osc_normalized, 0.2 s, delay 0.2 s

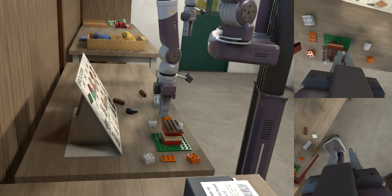R 285 -361 323, 0 0 -100, -33 -94 0, 37. L 276 351 112, 1 0 -100, 39 -92 1, 14. Base. Camera 142 1306 525, 19 -92 -35, -97 -23 7

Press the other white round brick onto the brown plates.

[0.000, 0.000, 0.000, 0.000, 0.000, 0.000, 0.20, 0.000, 0.000, 0.000, 0.000, 0.000, 0.000, 0.99, 0.000, 0.000, 0.000]
